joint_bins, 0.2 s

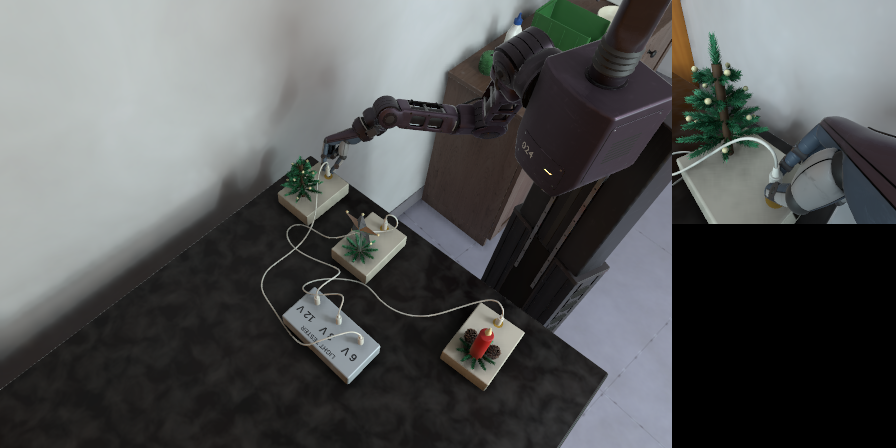R joints -20 18 31 114 38 -50 35, 397 -362 1070, 49 39 -78, 70 -71 9, 1, tips 13 30 105, 14 50 107, 6 37 57, -8 35 50, -18 34 45. Torso joints 926. Base. Camera 747 438 2071, -24 -52 -82, -91 42 0

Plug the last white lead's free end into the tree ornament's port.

128 128 128 127 128 129 127 0 128 129 128 128 127 128 128 128 127 129 128 127 128 128 127 128 128 128 128
